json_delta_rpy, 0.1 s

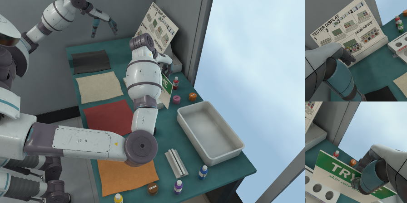R 772 70 231, 0 0 -100, 100 9 0, 0, tips 21 47 152, 30 65 154, 6 67 154. L 584 573 238, 0 0 -100, -100 0 0, 119, tips 21 13 152, 30 -130 154, 6 -130 154. Base. Camera 388 -777 968, 27 66 -70, 94 -34 4

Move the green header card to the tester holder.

{"base": {"forward": 1.7, "left": 14.6, "turn_left": 0.2}}
